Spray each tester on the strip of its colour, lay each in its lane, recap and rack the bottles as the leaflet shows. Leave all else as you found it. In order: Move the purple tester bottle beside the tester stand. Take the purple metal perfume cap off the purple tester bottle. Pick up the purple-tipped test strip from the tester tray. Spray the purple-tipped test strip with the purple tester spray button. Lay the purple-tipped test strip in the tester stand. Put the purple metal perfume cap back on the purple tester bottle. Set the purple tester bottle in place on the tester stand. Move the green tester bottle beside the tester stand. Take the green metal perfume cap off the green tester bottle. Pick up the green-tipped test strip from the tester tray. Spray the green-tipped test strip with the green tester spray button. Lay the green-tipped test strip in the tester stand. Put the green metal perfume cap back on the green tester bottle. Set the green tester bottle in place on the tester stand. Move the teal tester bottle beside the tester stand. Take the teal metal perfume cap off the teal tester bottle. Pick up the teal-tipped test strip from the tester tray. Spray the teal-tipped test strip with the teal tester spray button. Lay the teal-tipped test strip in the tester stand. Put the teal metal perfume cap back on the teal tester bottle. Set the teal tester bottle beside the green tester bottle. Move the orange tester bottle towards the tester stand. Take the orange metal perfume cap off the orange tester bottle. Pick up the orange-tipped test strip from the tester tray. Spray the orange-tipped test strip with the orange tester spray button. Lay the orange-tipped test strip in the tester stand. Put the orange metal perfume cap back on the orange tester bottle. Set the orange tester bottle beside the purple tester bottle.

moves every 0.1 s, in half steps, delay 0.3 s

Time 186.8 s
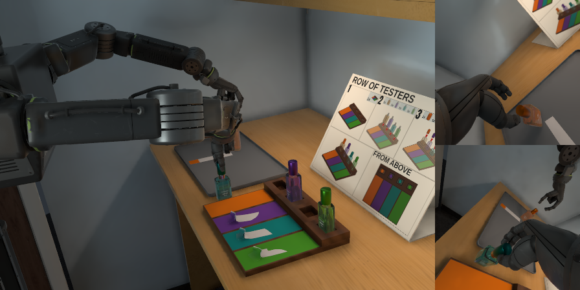C523 R490627512502600500485501599017t513523604i520553605m505552605r492536547l482535543e476559421 L499614592500600500404500471039t513486604i520435605m505434606r492467556l482467550e405545583

hold
Rt501513496i499494498m499494497
Rt501514495i499493498m499493497
Rt501515495
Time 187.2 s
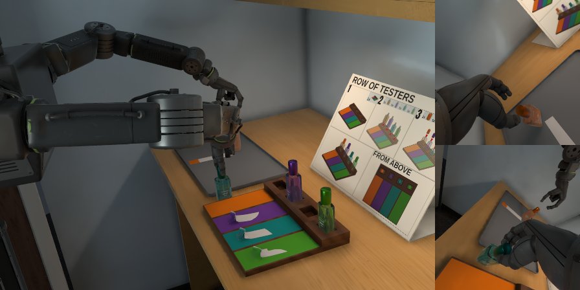C523 R490629512502600500485500599017t513523605i520553605m505552605r492536547l482535543e476560421 L498614592500600500404500471039t513486604i520435605m505434606r492467556l482467550e405545583

Rt501508498i499497499m500497499
R497500497t500500501i499500500m501500500
R497498497t500499500i500501500m501501500
Rt500499500i500502500m500502500
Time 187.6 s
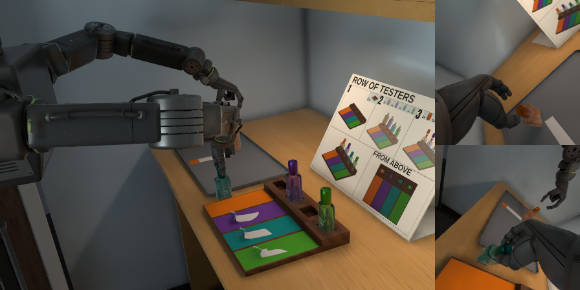C523 R490629512502600500485500599016t513524604i520553605m504552605r492536547l482535543e476560422 L499614592500600500404500471039t513486604i520435605m505434606r492467556l482467550e405545583

R497492497t500498500i500502500m500503500e501492504
R496480496t500497500i500503500m500503500e503484503
R496468498t500494500i500507500m500508500r500498502l500500502
R497460500t500496500i500506500r500498503l500499503
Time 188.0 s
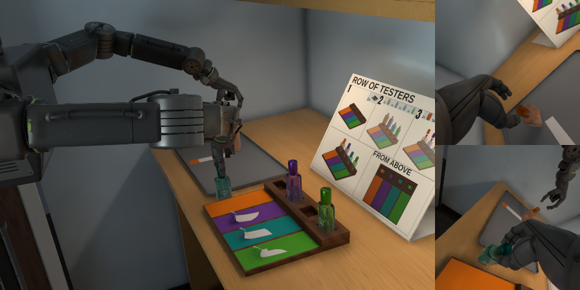C523 R490629512502600500485501599020t513521605i520555605m505554605r492536547l482535543e476560421 L499614592500600500404500471039t513486604i520435605m505434606r492467556l482467550e405545583

R495464510r500498506l501498503
R493472522l500499504
R492488529
R493504525r500500502l500500503
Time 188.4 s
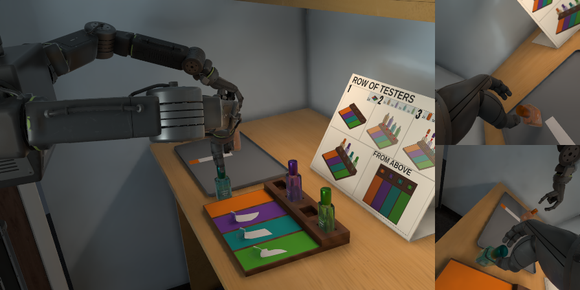C523 R489624512503600500485500599032t513517605i520561605m505561605r492534549l482534545e477556421 L499614592500600500404500471039t513486604i520435605m505434606r492467556l482467550e405545583

R495520515r500500502
R497534506
R497532500
R497528497
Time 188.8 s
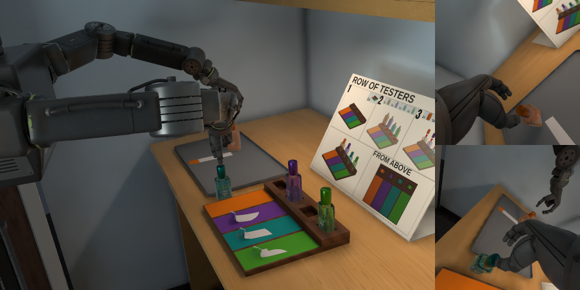C523 R488622517502600500485501599033t513516605i520562605m505562605r492534554l482533549e476557426 L499614592500600500404500471039t513486604i520435605m505434606r492467556l482467550e405545583

Rt499502500
hold
R503516497t501503500
R502498496e503498494
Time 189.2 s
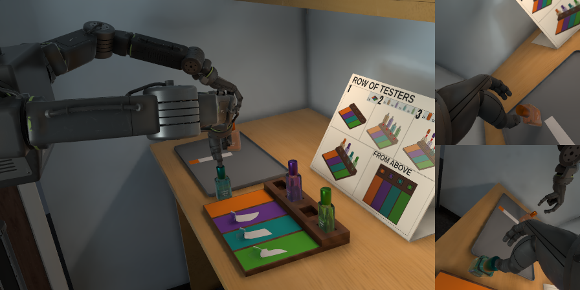C523 R488624518503600499485501599035t512515604i520562605m505562605r492534555l482533550e475558427 L498614591500600500404500471039t513486604i520435605m505434606r492467556l482467550e406545583

R502486487t500504500e506488483
R502480476e509484475
R501484466
R500500465t500500501
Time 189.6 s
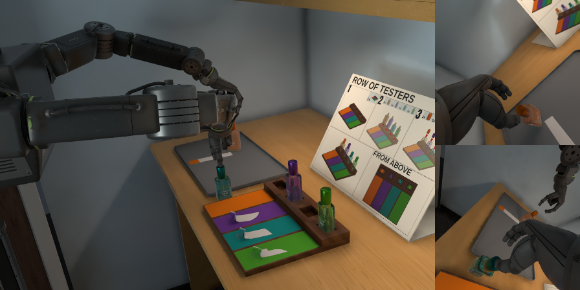C523 R488624518503600498485502599034t513515604i520562605m505562605r492534555l482533550e476557427 L499615592500600500404500471039t513486604i520435605m505434606r492467556l482467550e406545583

R500518470t500499500
R501534483t500499500
R499538493t500505500i500496500m500495500
R499530499t500505500
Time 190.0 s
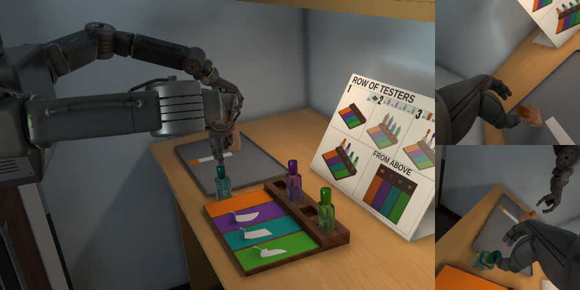C523 R489623513503600500485500599032t512518605i520562605m505562605r492534555l482533550e477556421 L499614592500600500404500471039t513486604i520435605m505434606r492467556l482467550e405545583

R497516497i500496500m500495500
R497506497t500504500i500496500m500495500
Rt500504500i500496500m500495500
Rt500504500i500496500m500495500
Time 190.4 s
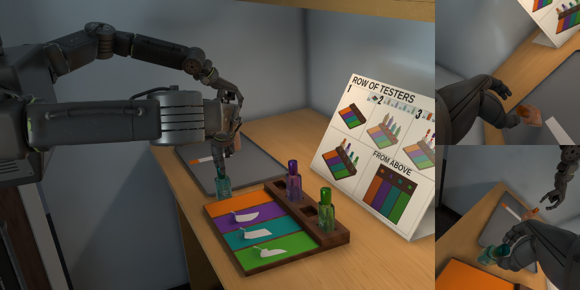C523 R489628512502600500485500599024t513521604i520558605m505558605r492534555l482533550e476560421 L499614592500600500404500471039t513486604i520435605m505434606r492467556l482467550e405545583

Rt500499500i500496500m501500500
Rt500503499i499500500m500499499
R497496497t501510497i499498499m500496498r500500499l500500499
R497490497t502515496i499496499m499494498r500500497l501500498
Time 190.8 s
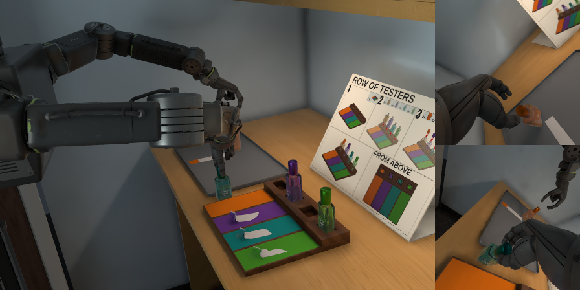C523 R489629512502600500485500599018t512523605i520555605m505554606r492534555l482533550e476560421 L499614592500600500404500471039t513486604i520435605m505434606r492467556l482467550e405545583

R497478497
R497466497t501512497i499494499m500493498l501501498
R497462497i499492498m500493497r500500498l500500498
R499468499t500512496m500492497r500500498l500500498
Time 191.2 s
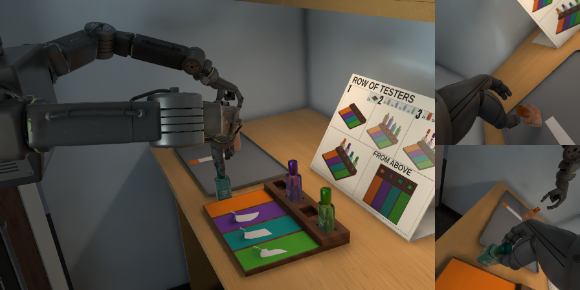C523 R489628512502600500485500599017t513525604i520555605m505554605r492534553l482533548e477559421 L499614592500600500404500471039t513486604i520435605m505434606r492467556l482467550e405545583

R499476499t500513496r500500498l500500498
Rm500493497r500500498e500492503
Rr500500498l500501498
hold
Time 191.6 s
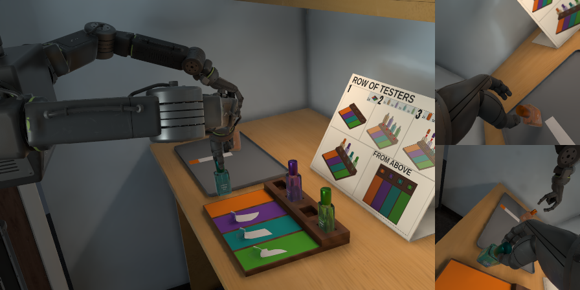C523 R489623512503600500485500599016t513525604i520555605m505553605r492534551l482533546e477556420 L499614592500600500404500471039t513486604i520435605m505434606r492467556l482467550e405545583

hold
R497482497r500501499l500501499
R497464497
R497430497
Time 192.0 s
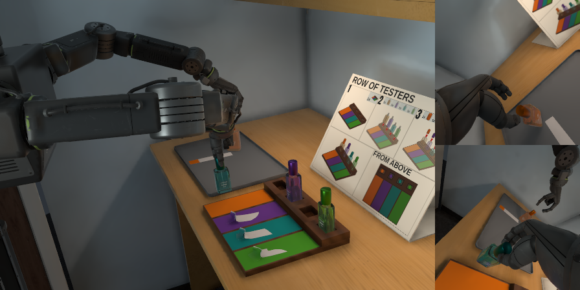C523 R489622512502600500485500599016t513525604i520555605m505553605r492534549l482534544e477555420 L499614592500600500404500471039t513486604i520435605m505434606r492467556l482467550e405545583

R497402497e502446493
R500380497r499501499e500434492
R502376496500502500500e498430491
R509394489500512500500
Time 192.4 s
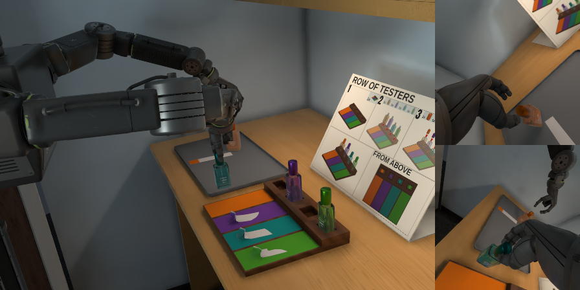C523 R489615512503600500485500599016t513525604i520555605m505553605r492534548l482535543e478550419 L499614592500600500404500471039t513486604i520435605m505434606r492467556l482467550e405545583

R518422481500524500500
R531454472501536501500
R544478462501544501500
R553492457501546501500
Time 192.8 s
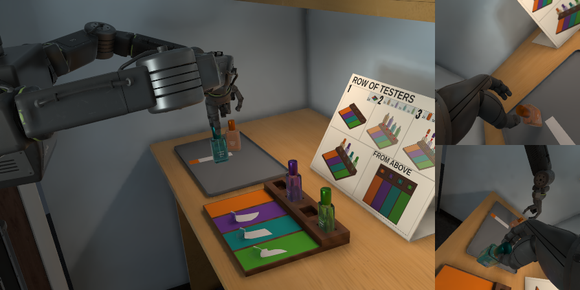C523 R490596511503600500489500599016t513525604i520555605m505553605r491535547l482535543e477538416 L499614592500600500404500471039t513486604i520435605m505434606r492467556l482467550e405545583

R556498454500548500500
R557500453500548500500e494470479
R559498451501548499500e492468480
R559496451501548499500e492470483
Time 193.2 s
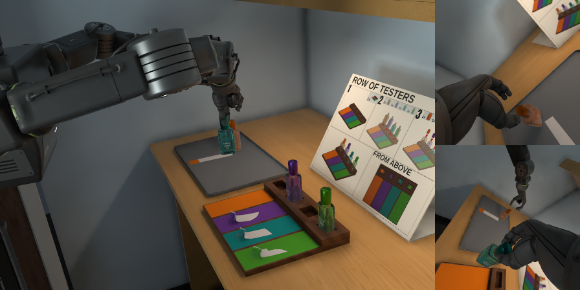C523 R498592505502600500514500599016t513525604i520555605m505553605r491535547l482535543e477533411 L499614592500600500404500471039t513486604i520435605m505434606r492467556l482467550e405545583

R557498450501548499500e493474487
R557498450501548499500e493476493
R559498451501548499500e493480495
R557498453501548501500e494484500
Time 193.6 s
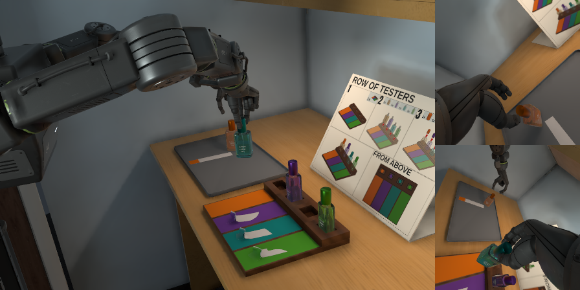C523 R508592498502600500541499591016t513525604i520555605m505553605r491535547l482535543e475527407 L499614592500600500404500471039t513486604i520435605m505434606r492467556l482467550e405545583

R557496453501548501500
R559498451500548500500
R559498451501548499500
R559498451501548499500e503508500
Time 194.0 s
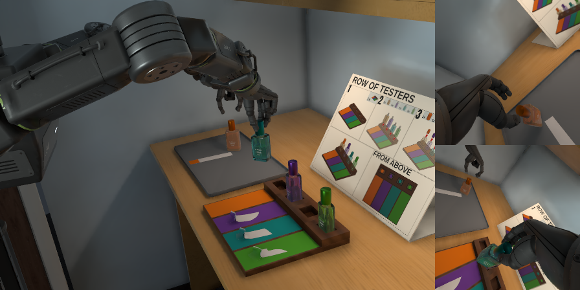C523 R519592490501600501565499576016t513525604i520555605m505553605r491535547l482535543e474524406 L499614592500600500404500471039t513486604i520435605m505434606r492467556l482467550e405545583

R557498453501548499500e506516500
R556498451500548500500
R553498454500548500500
R545504461500544500500
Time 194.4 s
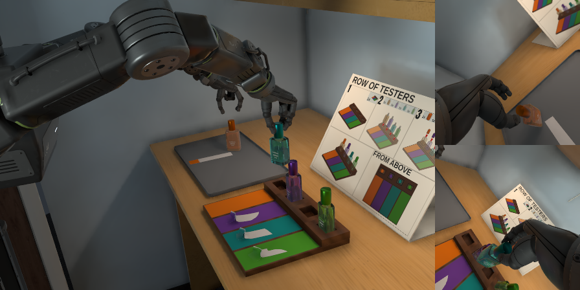C523 R529592482501600501584498554016t513525604i520555605m505553605r491535547l482535543e474524405 L499614592500600500404500471039t513486604i520435605m505434606r492467556l482467550e405545583

R535514470499540499500e506524516
R522534480499528499500e511538512
R510554488500516497500e512544510
R503572492501508499500e512546513
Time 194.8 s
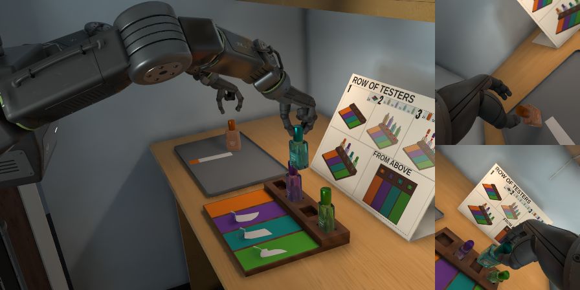C523 R538592475501600501596499529016t513525604i520555605m505553605r491535547l482535543e475526407 L499614592500600500404500471039t513486604i520435605m505434606r492467556l482467550e405545583

R499582496
R497584497500500500500e511562509
R497582497e510566507
R497566497
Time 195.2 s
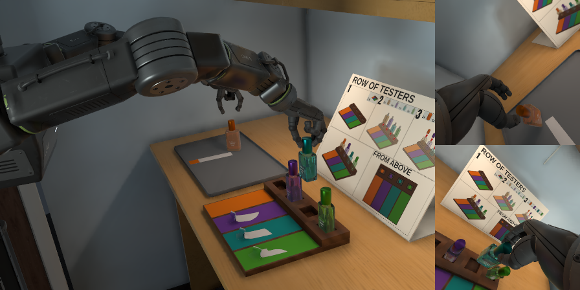C523 R541602473502600501598498519016t513525604i520555605m505553605r491535547l482535543e477533408 L499614592500600500404500471039t513486604i520435605m505434606r492467556l482467550e405545583

R497548497
R497524497
R497510497t499513496i500493497r500501500
hold
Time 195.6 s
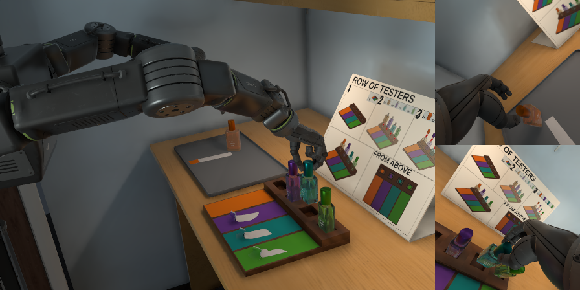C523 R541615473501600501598499520016t513525604i520555605m505553605r491535547l482535543e478542409 L499614592500600500404500471039t513486604i520435605m505434606r492467556l482467550e405545583

hold
hold
hold
hold
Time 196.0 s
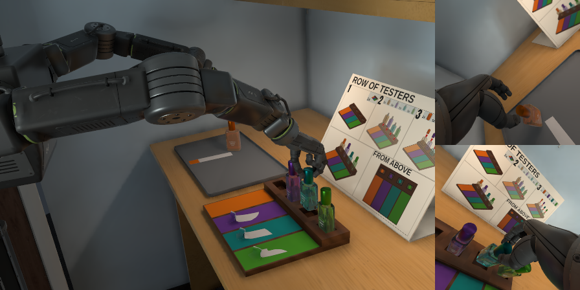C523 R541618473502600501598498520016t511525604i521554605m505553605r491536547l482535543e478543409 L499614592500600500404500471039t513486604i520435605m505434606r492467556l482467550e405545583

R497502500497502500500t502513496
R497506500493504501500e501518516
R497514500
R499522499494502500500
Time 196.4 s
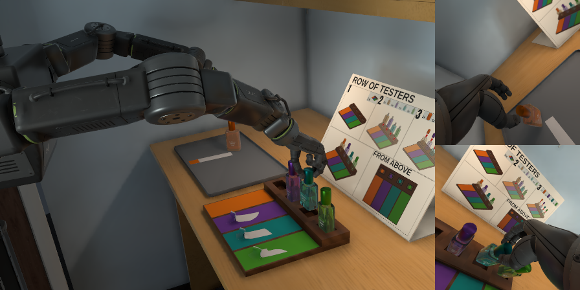C523 R541618473502600501598498520016t511525604i521554604m506553605r491536547l482535543e478543410 L499614592500600500404500471039t513486604i520435605m505434606r492467556l482467550e405545583

R497528497e502534509
R496530498e501540507
R497526497t503514496e501536504
R497520497e501532504
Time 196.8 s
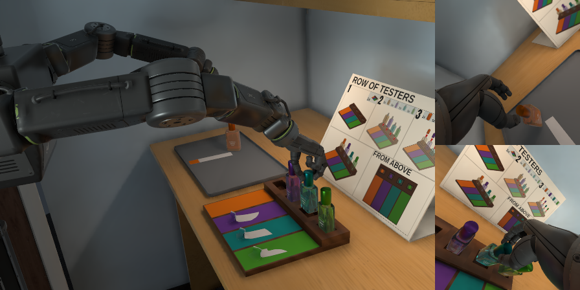C523 R541621473501600497598500518016t511525604i521554604m506553605r491536547l482535543e478547412 L499614592500600500404500471039t513486604i520435605m505434606r492467556l482467550e405545583

R497512497
hold
hold
hold
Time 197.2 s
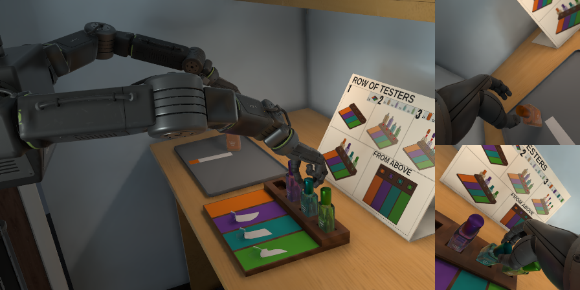C523 R541625473501600496598500518016t513525604i521554604m506553605r491536547l482535543e478552411 L499614592500600500404500471039t513486604i520435605m505434606r492467556l482467550e405545583

Rt501507498i499497499m500497499 L497498497500506500500
Rt499500500i500500501m500499500 L497498497500514500500
Rt500499500i500501500m500501500 L497500497500526500500
Rt500498500i500501500m500502500 L497502497500534500500
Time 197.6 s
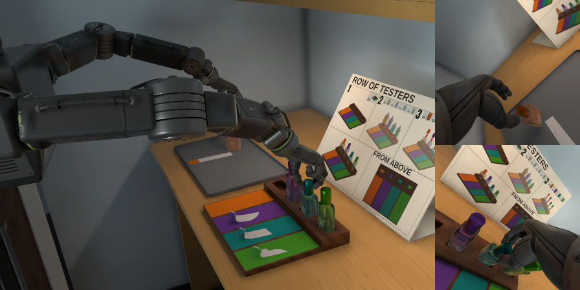C523 R541626473501600497598499518016t513525604i521554604m506553605r491536547l482535543e478552411 L499614592500600500404500471039t513486604i520435605m505434606r492467556l482467550e405545583

Rt500498500i500502500m500502500 L497512500500534500500
Rt500498500i500503500m500503500 L497524500501530499500
Rt500492500i500509500m500509500r500498502l500499502 L496542498
Rt500492500m500509500r500498503l501498503 L497554497500510500500
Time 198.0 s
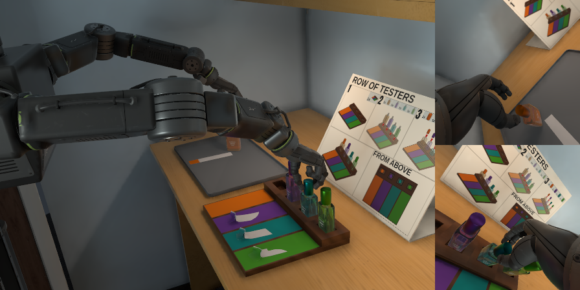C523 R541626473501600497598499518020t512522604i521556605m506555605r491536547l482535543e478552411 L498615592500600500401500486039t513486604i520435605m505434606r492467556l482467550e405547583

Ri499505500r500499505l500498505 L499552496e522516491
Ri499502500r500500504l500500503 L499540496t500497500i500503500m500503500
Rr500500502l500500503 L497522497t500495500i500505500m500506500
Rr500500502 L497510497t500495500i500505500
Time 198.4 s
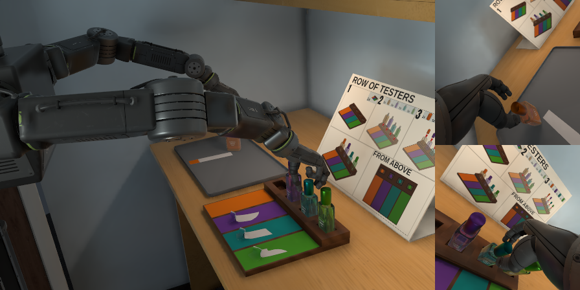C523 R541626473501600497598499518036t512515604i521564605m506563605r491534550l482533545e478552411 L498622592500600500400500497039t513486604i520435605m505434606r492467556l482467550e407551582

Lt500495500i500505500m500506500
Rr500500502l500500501 Lt500496500i500506500m500506500
Lt500496500i500506500m500506500
Lt500496500i500506500m500506500
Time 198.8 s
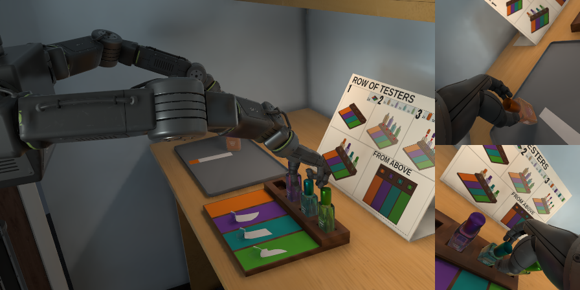C523 R541626473501600497598499518038t512514604i520565605m506565605r492534553l482533549e478552411 L498627592500600500400500497030t513482605i520440605m505440606r492467556l482467550e408551582

Rr500500501 Lt500496500i500506500m500506500
L497498497t499500500i500506500m500501500
Lt500494499i500503499m500503499
Lt501488497i499504498m500505497r500500498l501499498
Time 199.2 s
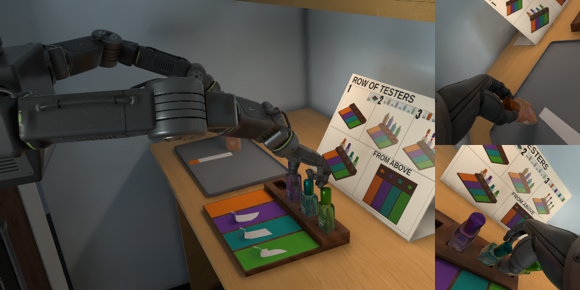C523 R541626473501600497598499518038t512514604i520565605m506565605r492534555l482533550e478552411 L498627592500600500400500497019t513478605i520447606m505447606r492467556l482467550e408551582

Lt502485496i499504498m500506497
Lt501489497i499504498m500504498r500500497
R497490497 L500488497l500500498
R497478497 L499476496i499505498m500505498r500500498
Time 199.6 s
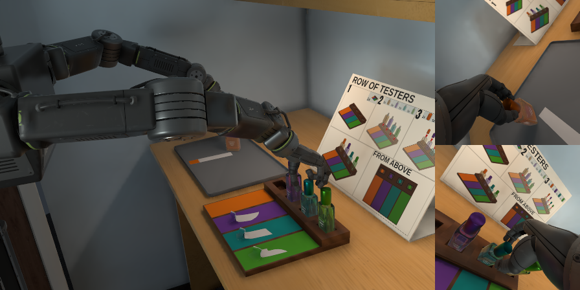C523 R541626473501600497598499518038t512514604i520565605m506565605r492534555l482533550e478552411 L498627592500600500400500497017t513477605i520448606m505448605r492467555l482467549e408551582

R497458497 L497458497t501489497r500500498l500500498
R497442497 L497450497r500500498l500500498
R497442497 L497454497i499506498m499506497r500500498
R497456497 L497468497t501487496i499507498m499507497r500500498l500499498
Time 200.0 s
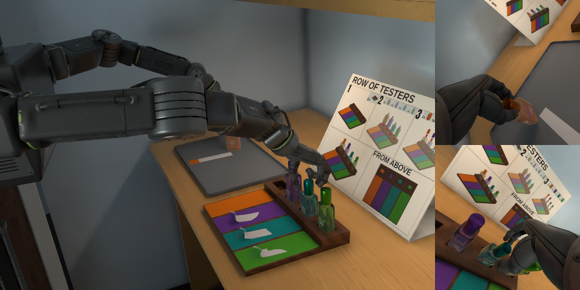C523 R541624473501600497598499518038t512514604i520565605m506565605r492534555l482533550e478550410 L499625592500600500400500497017t513477604i520448605m505448605r492467552l482467546e407550582

R499474499 Lt501486496r500499498
hold
Lr500499499l500499499
R497498497 L497496497r500499499
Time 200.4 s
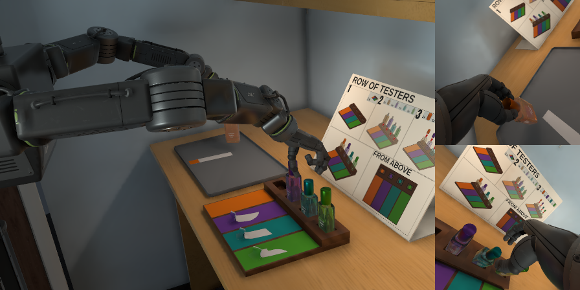C523 R540615473502600497598499518038t512514604i520565605m506565605r492534555l482533550e479546409 L498618592500600500400500497016t513476604i520448605m505448605r492467549l482466544e406548583

hold
hold
hold
R497484497t500497500i500503500m500503500 L498498486i498507498r499499499
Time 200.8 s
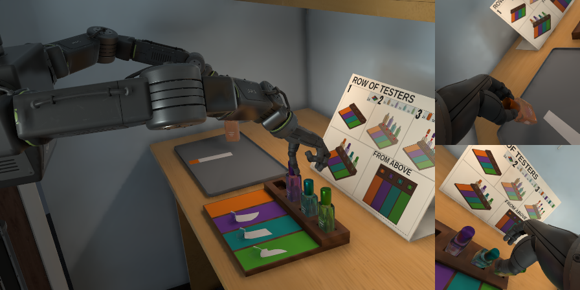C523 R541615473501600497598499518038t512514604i520565605m506565605r492534555l482533550e479546408 L498618592500600500400500497016t513476604i520448605m505448605r492465548l482465543e406548583

R497470497t500492500i500508500m500509500 L495498472500498500500
R491464502507502502500t500489500i500511500m500511500 L494498446
R481468509516504499500 L492498420501496499500
R467480520528508501500 L489500393500496500500
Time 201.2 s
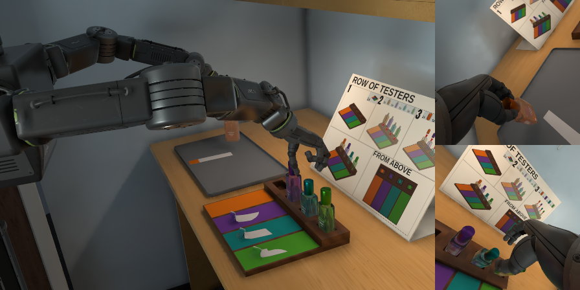C523 R541614473501600497598499518042t512512604i520567605m506566605r492534555l482533550e478545408 L498618591500600500400500497016t513476604i520448605m505448605r492465547l482465543e405548583

R453488532538510500500e500500473 L487500376
R442496543544512500500 L486500366500496500500
R433500551545512499500 L486500364
R428502555547512500500 L487500362499496499500
